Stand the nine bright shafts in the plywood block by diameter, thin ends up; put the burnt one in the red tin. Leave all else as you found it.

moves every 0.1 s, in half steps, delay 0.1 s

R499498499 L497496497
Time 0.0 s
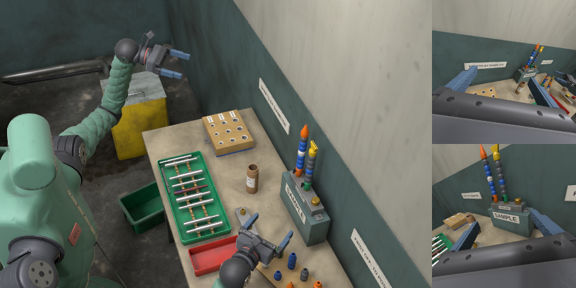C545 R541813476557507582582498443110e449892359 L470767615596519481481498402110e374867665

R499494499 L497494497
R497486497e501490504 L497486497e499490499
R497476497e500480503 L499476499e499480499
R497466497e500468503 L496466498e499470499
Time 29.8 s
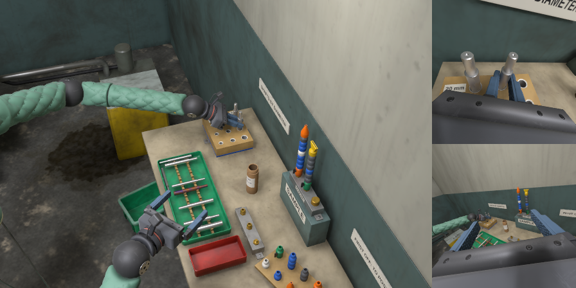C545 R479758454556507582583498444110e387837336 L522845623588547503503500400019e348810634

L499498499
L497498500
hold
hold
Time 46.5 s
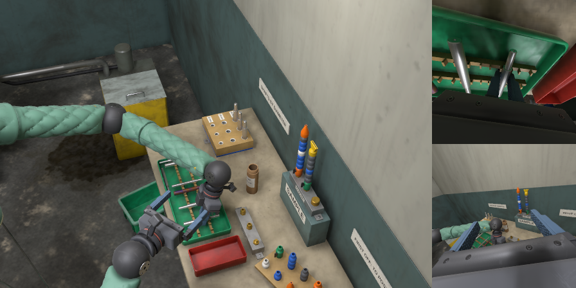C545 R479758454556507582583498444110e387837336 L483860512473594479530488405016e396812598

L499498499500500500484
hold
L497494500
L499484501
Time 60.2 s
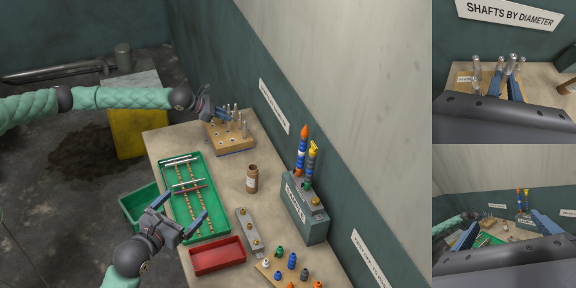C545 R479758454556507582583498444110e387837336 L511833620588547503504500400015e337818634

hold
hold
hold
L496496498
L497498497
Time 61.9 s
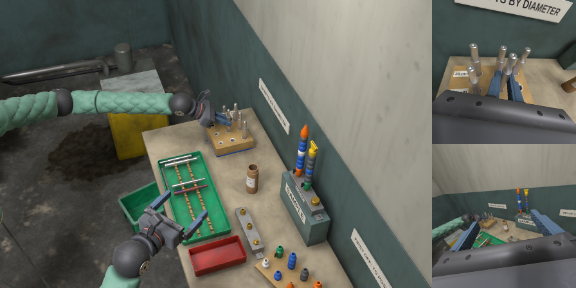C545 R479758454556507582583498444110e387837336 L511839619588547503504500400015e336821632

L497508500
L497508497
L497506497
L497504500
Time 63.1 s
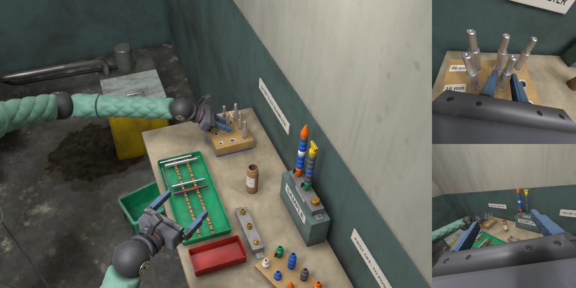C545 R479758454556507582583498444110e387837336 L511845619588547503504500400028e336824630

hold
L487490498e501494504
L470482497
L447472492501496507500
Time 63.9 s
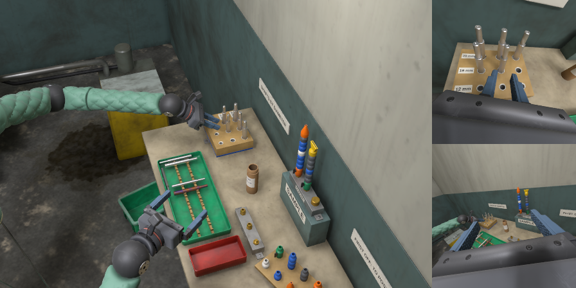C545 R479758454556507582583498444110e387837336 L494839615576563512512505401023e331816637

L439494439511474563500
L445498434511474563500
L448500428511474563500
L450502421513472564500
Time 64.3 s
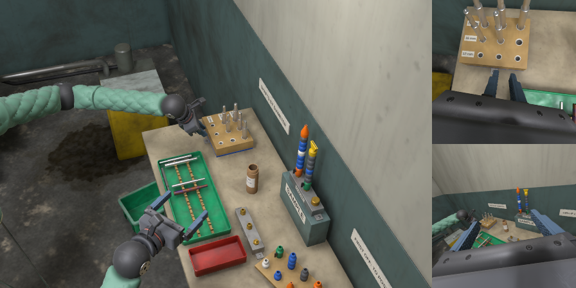C545 R479758454556507582583498444110e387837336 L482839602537588530525522406023e349816630

L457500420510474561500e618500439
L470500438508482547500e593450477
L478498458506488533500e572410508
L481500474505488523500e559402514
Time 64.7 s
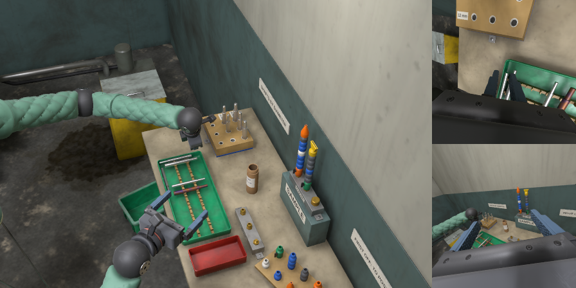C545 R479758454556507582583499444110e387837336 L474841588496592539528539412023e367806626

L481500474503488521500e558410504
L484500471502490523500e558416496
L484506471503490524500e563420486
L477520466504488529500e568424476
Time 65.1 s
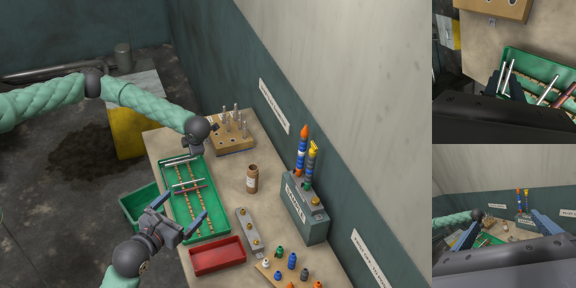C545 R479758454556507582583498444110e387837336 L471842582480589541528545415023e375791628

L476524471504488529500e562442470
L487516485502492517500e541468476
L493508495e522486485
L494502500e513492491
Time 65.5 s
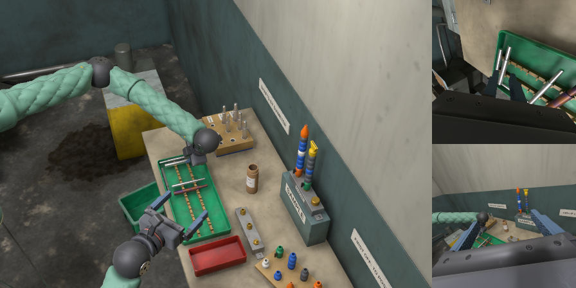C545 R479758454556507582583498444110e387837336 L467847578460582541526553419023e385777625

L494500500500500500500e513496491
Le515498489
L500496497
hold
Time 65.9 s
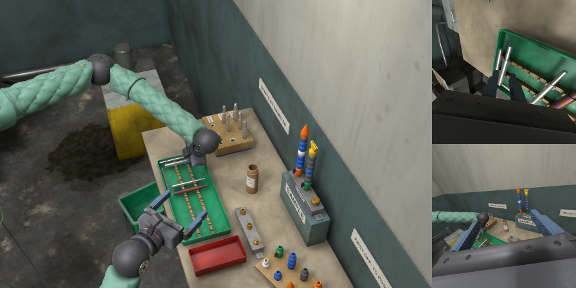C545 R479758454556507582583498444110e387837336 L467847578460582541526553419023e386775625

hold
L491506502
L487516506e510496493
L484524509500498500500e507488496
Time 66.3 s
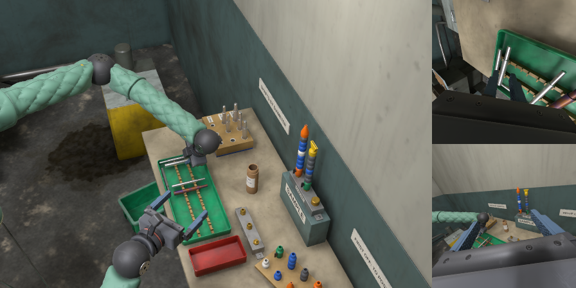C545 R479758454556507582583498444110e387837336 L467848578460582541525553419023e386775625

L482528513e512484495
L482526513e512482495
L485520511
L490512507500500500500
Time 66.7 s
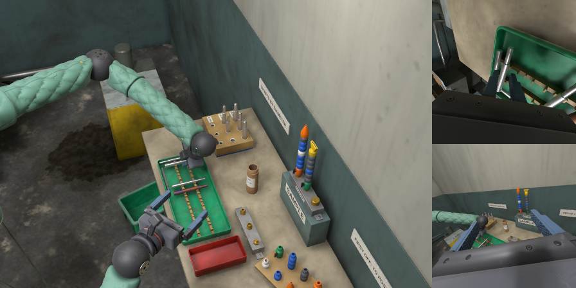C545 R479758454556507582583498444110e387837336 L463855581460582541526553419023e385770627

L493510504500500500493
L496502501
L496498498
hold
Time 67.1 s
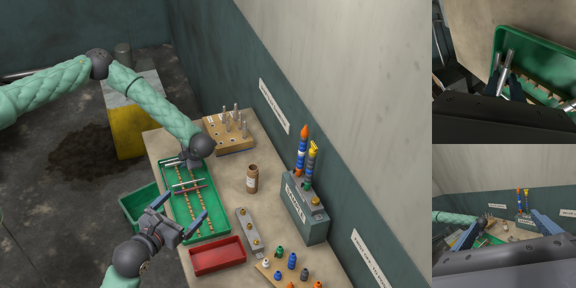C545 R479758454556507582583498444110e387837336 L462857582460582541526553419016e384771627

L499498499500500500484
hold
L499496499
L499484499
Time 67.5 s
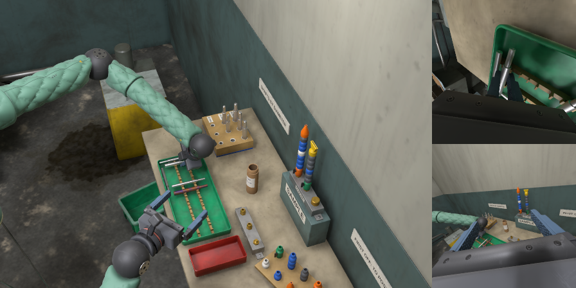C545 R479758454556507582583498444110e387837336 L462857582460582541526553419015e384771627

L501466499500500497500e512476495
L513444505499506484500e504452504
L526428511499512469500e481454520
L543434520495520453500e457472533
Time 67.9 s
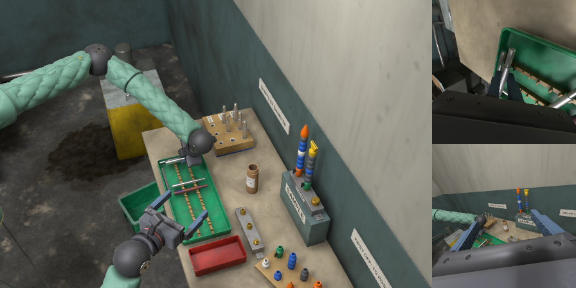C545 R479758454556507582583498444110e387837336 L464850583468585541528550418015e381763631

L558442528493526439500
L569452532493526433500
L576456533493528430500
L580462535493528430500
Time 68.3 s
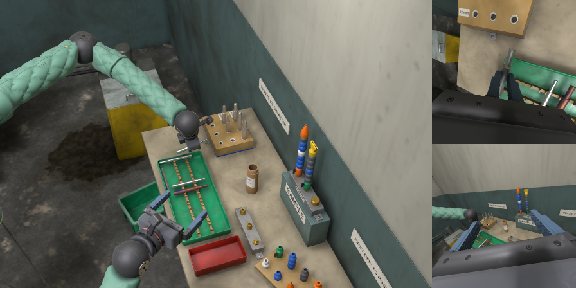C545 R479758454556507582583498444110e387837336 L478838590517591538531532410015e365760641

L578464535493528430500
L578468535492528429500
L573470533493528433500
L543480520496518457500
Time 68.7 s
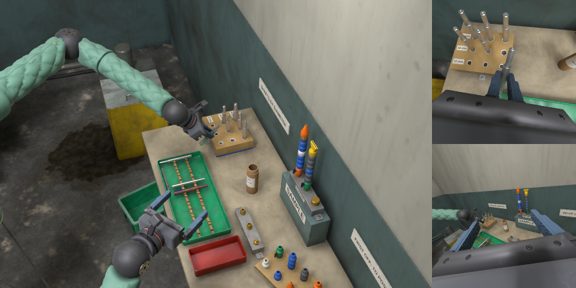C545 R479758454556507582583498444110e387837336 L496831598567570525523512403015e352763647

L517490506498508480500
L506496500500504492500
L503494500500502494500
L504494502499502496500
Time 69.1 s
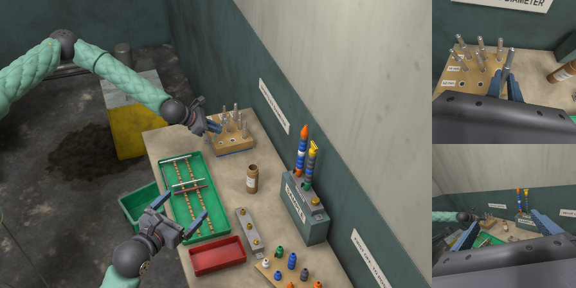C545 R479758454556507582583498444110e387837336 L500830600578560519518508402015e350764648

L504494502499502496500
L503494500500502494500
L503494500499502493500
L503494500499502493500
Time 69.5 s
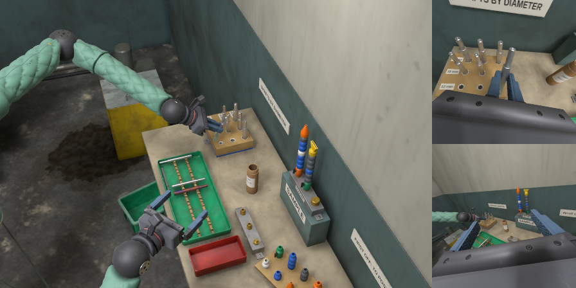C545 R479758454556507582583498444110e387837336 L501830601581556517516507402015e349764648

L503494500500502494500
L504494502500502494500
L504494502500502494500
L504494502500502494500
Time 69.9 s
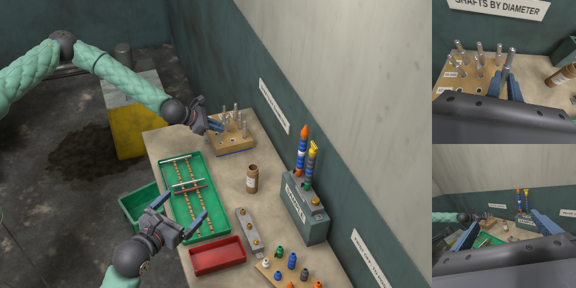C545 R479758454556507582583498444110e387837336 L503829601583553516515506401015e348765648

L503494500500502494500
L501494501500502494500
L503494500499502496500
L506492497499502496500e509518495
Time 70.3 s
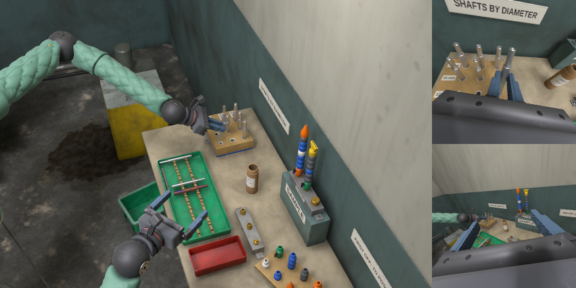C545 R479758454556507582583498444110e387837336 L504829602585550514514505401015e348766648

L506492495500502494500e507532493
L503496497500502494500e505536493
L503494503499502493500e502540493
L501492504499502493500e497540494
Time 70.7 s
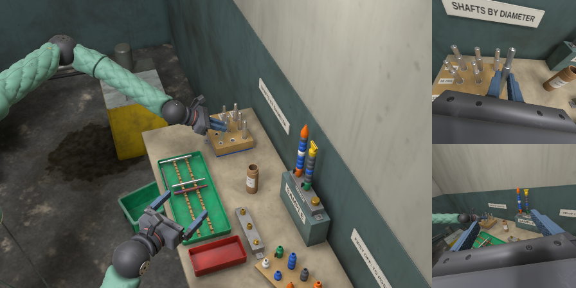C545 R479758454556507582583498444110e387837336 L506829602587547513512504401015e346772648

L505492493500504494500e502550490
L511492485500504494500e505566485
L509494489500504494500e502574482
L503494503499502493500e489578483
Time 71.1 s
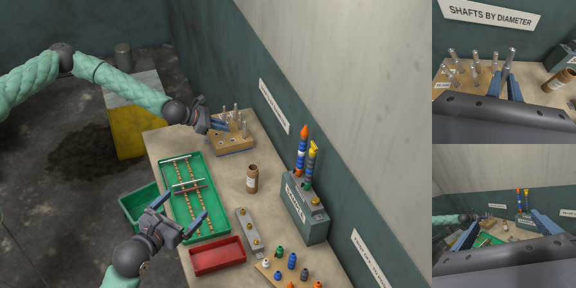C545 R479758454556507582583498444110e387837336 L507828601589544510510503401015e345780647

L498496515499500493500e485578481
L501496516500500492500e487588474
L509496510501502489500e492604464
L512500508499504487500e495604459
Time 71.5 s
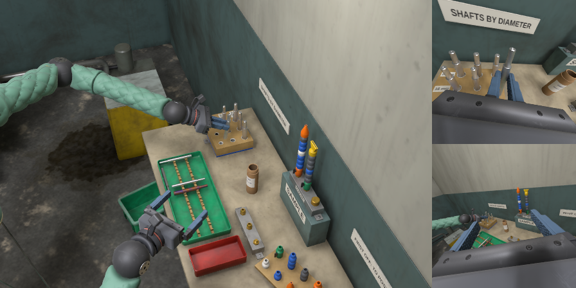C545 R479758454556507582583498444110e387837336 L508828603592539509509502400015e339801642

L512500510498504486500e496594457
L512498510498504486500e500578459
L512500508498504486500e505566461
L510502505501504489500e507554466
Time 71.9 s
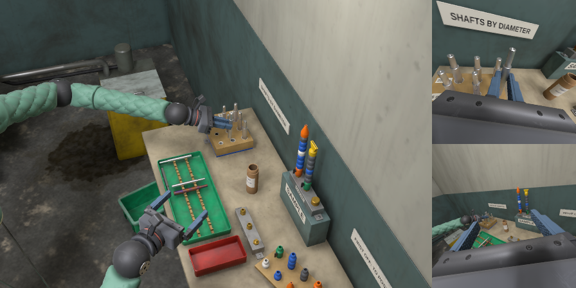C545 R479758454556507582583498444110e387837336 L512830606595530505505500400015e337817634

L504504502e508542473
L500504500500500497500e510530478
L499500499e509522481
L497498497e511518485
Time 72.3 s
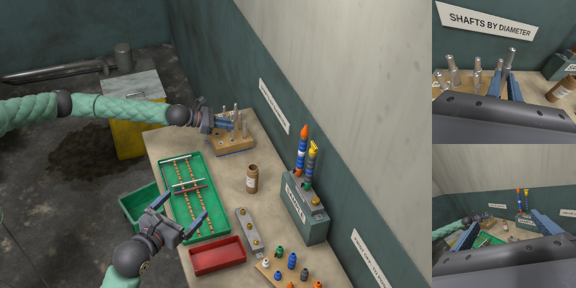C545 R479758454556507582583498444110e387837336 L513831607596526504504500400015e336823631

hold
hold
hold
hold
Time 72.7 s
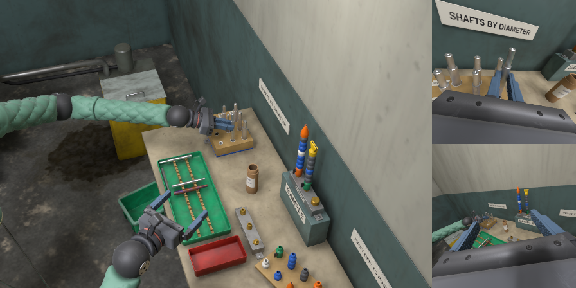C545 R479758454556507582583498444110e387837336 L513832606596526504504500400015e336825630

L499496499
L499498499
L497502497e509520483
L497504497e508528476
L497506497e510526478
L497506497e508522482
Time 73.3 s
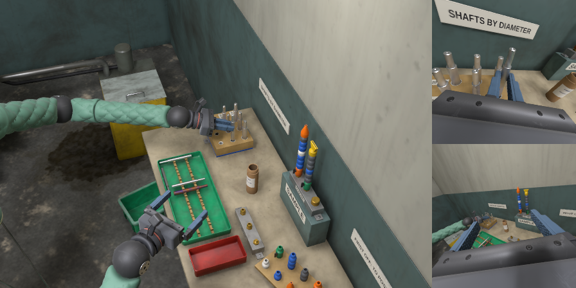C545 R479758454556507582583498444110e387837336 L513833606596526504504500400015e336829627

L497506497e509522481
L499506499e509522481
L497506500e509520481
L497506500e509520481
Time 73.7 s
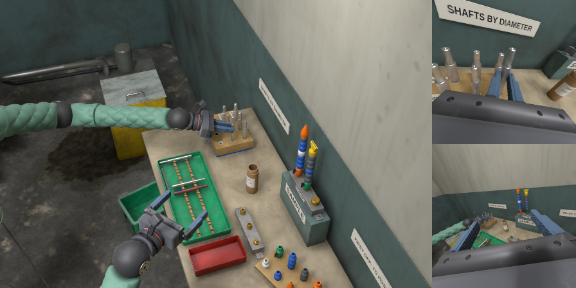C545 R479758454556507582583498444110e387837336 L513836606596526504504500400015e335833624

L497506497e509520481
L497508497e509522481
L499506499e509520481
L499506499e509518481
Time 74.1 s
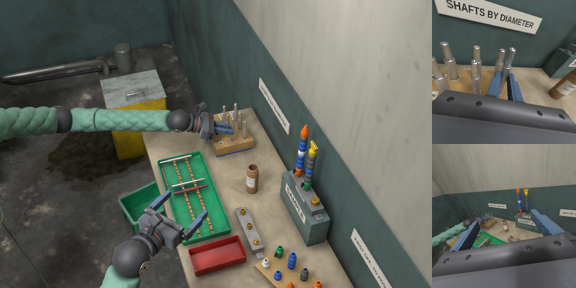C545 R479758454556507582583498444110e387837336 L513838606596526504504500400015e335837621

L497506497e508518479
L496506498e508518479
L499506499e509518481
L499506499e511520479
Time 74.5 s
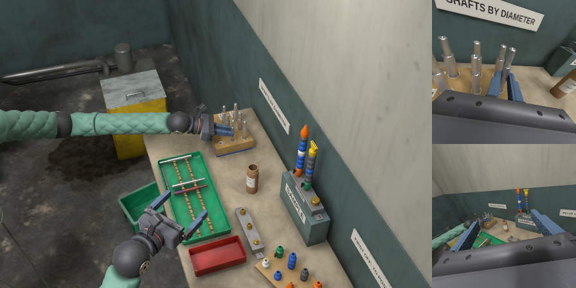C545 R479758454556507582583498444110e387837336 L513840606596526504504500400015e335840618

L499506499e509518481
L497506497e509516481
L497506497e508518479
L497504500e511518479
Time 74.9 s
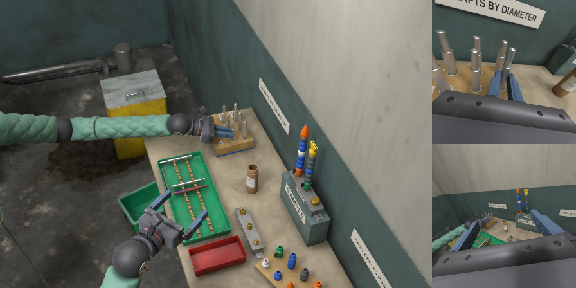C545 R479758454556507582583498444110e387837336 L513843606596526504504500400015e335844615

L497500500499500499513e509512483
hold
hold
hold
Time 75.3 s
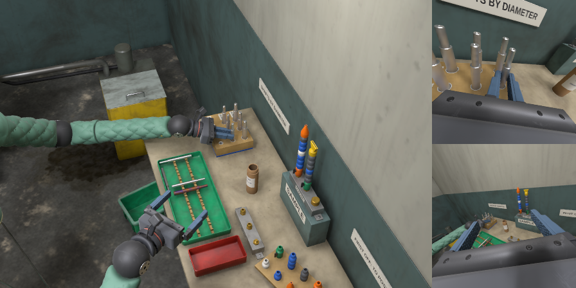C545 R479758454556507582583498444110e387837336 L513844606597526503504499400028e334846612

hold
hold
L497496497
L486492497
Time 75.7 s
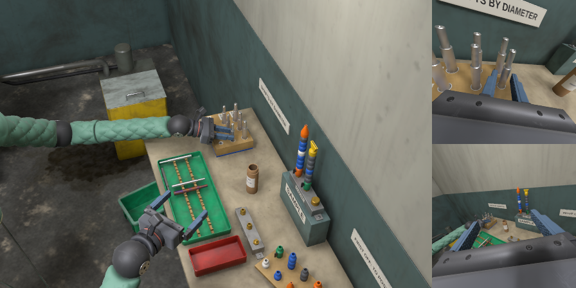C545 R479758454556507582583498444110e387837336 L513844606597526503504499400028e334846612

L469488496501500501500
L444484489499498511500
L423482481496498522491e463482531
L422486465492496542500e487458545
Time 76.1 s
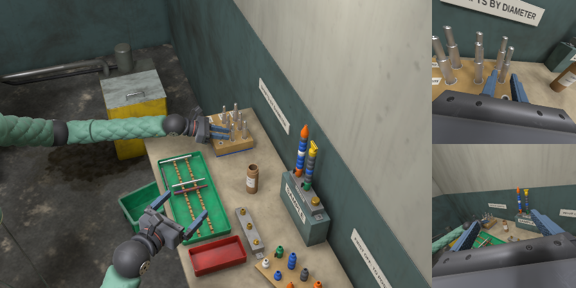C545 R479758454556507582583498444110e387837336 L506842605596529504504499400028e329846614

L429490451489494562500
L439496436487492572500
L447500427487494572500
L451498420487494574500
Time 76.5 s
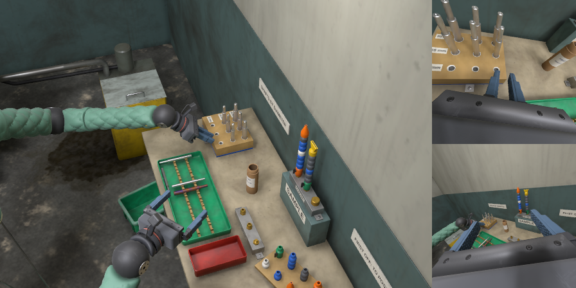C545 R479758454556507582583498444110e387837336 L490841593571570504512494401019e335835623

L456498419487494574500
L461498416487492574500
L465498411487492574500e623480451
L467500411485494573500e616458464
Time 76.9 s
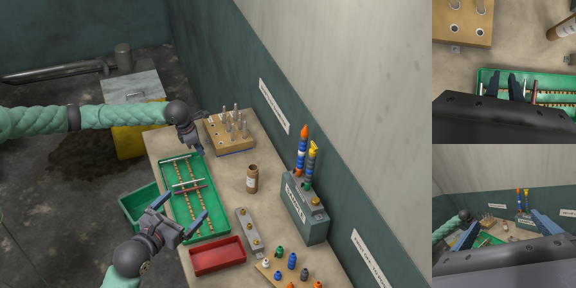C545 R479758454556507582583498444110e387837336 L482842579531595499520492402019e352831619

L470504416487494569500e606446474
L473512432490494558500e585452477
L478520447491496546500e563464480
L484518468493498528500e540476488
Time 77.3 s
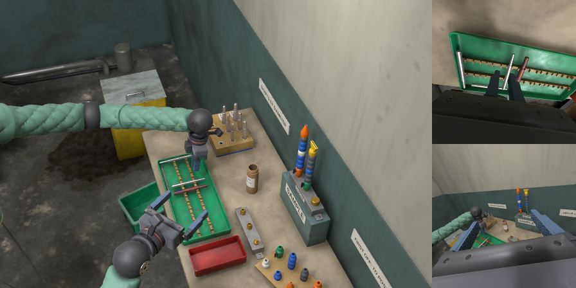C545 R479758454556507582583498444110e387837336 L475845560479597490529496404019e374820613

L492512488497498511500e522486494
L496504498e513486499
L497500497500500500500e513488499
Le512494495
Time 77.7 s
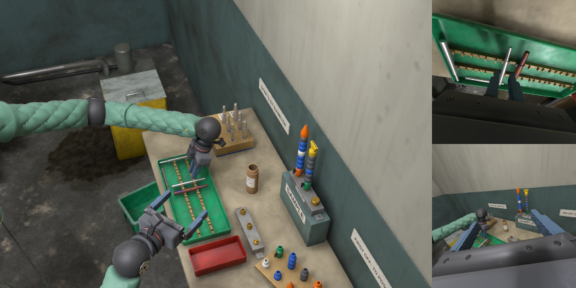C545 R479758454556507582583498444110e387837336 L474849558470594487530496405019e376816615

hold
L499498499
hold
L497498500
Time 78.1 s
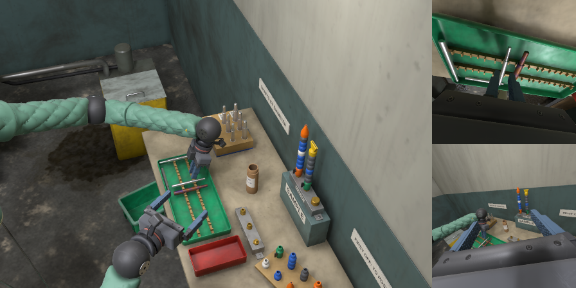C545 R479758454556507582583498444110e387837336 L474849557470594487530497405019e376816615

L494506497e507496496
L490516495e504492502
L486526497e501488507
L485534495e501484510
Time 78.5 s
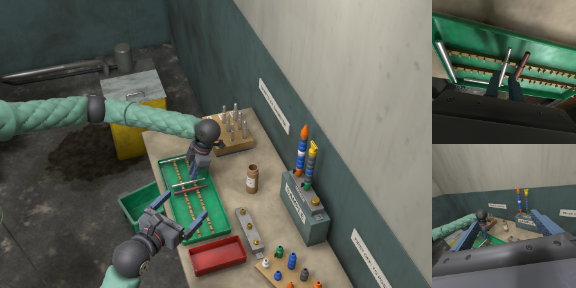C545 R479758454556507582583498444110e387837336 L473852557470594487530497405019e374814617

L487532495e504480510
L489524497e508478509
L490516495e510482505
L493510495500500500493e510490499
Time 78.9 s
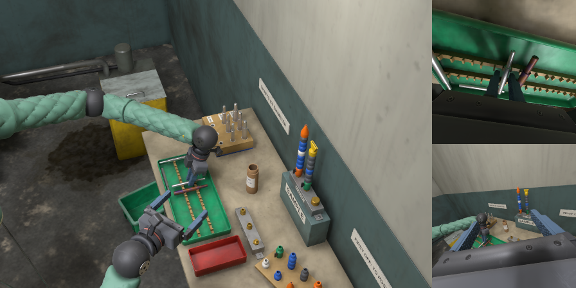C545 R479758454556507582583498444110e387837336 L470859556470594487530497405019e374809621

L497502497e510498493
L497500497500500500485
hold
L497496500
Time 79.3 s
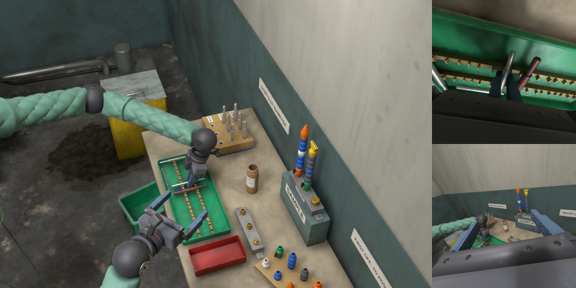C545 R479758454556507582583498444110e387837336 L470860556470594487530497405011e374808621

L497486500
L497470503501500499500
L504446516502502490500
L510430532504502480500
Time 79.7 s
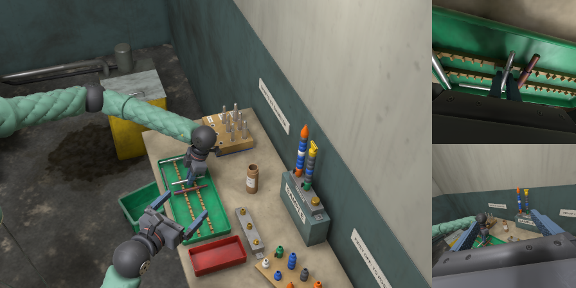C545 R479758454556507582583498444110e387837336 L470855558473595488529496404011e373805623

L519428556507504464500
L526440573510506448500
L531452585510506442500
L533458589511506441500
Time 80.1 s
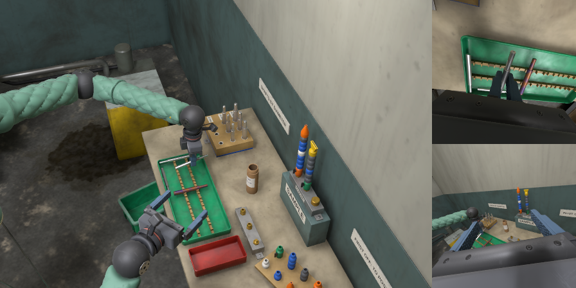C545 R479758454556507582583498444110e387837336 L476842573507600495524493403011e361796635

L535464592511506438500
L535468592511508438500
L534470594511508441500
L532470595510506440500
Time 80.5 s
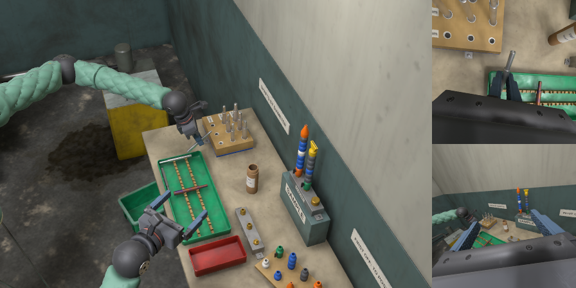C545 R479758454556507582583498444110e387837336 L483836591544590501516493402011e346789644

L531472596511506438500
L530472595511506438500
L526478588510506442500
L524484583511506447500
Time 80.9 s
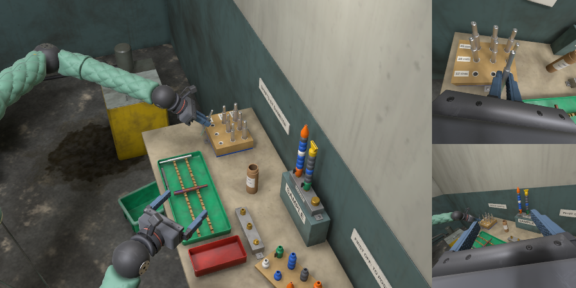C545 R479758454556507582583498444110e387837336 L491830614582557504507496400011e326780651

L518494567508504458500e482522498
L509502546504502475500
L507506534504502483500
L506508530503500486500e498566483
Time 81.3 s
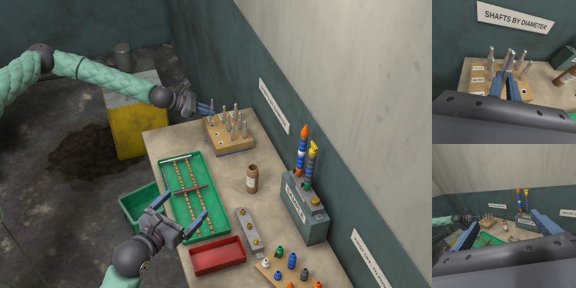C545 R479758454556507582583498444110e387837336 L494830626593537503504499400011e322783651

L502508520e495566483
L497510508500500497500e501548486
L497502500500500497500e506530489
L496500498e508524490
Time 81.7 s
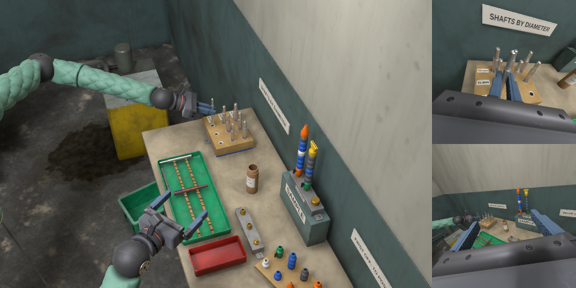C545 R479758454556507582583498444110e387837336 L495832629594533503504500400011e320792649

hold
hold
hold
L497498500
L496500498e507518493
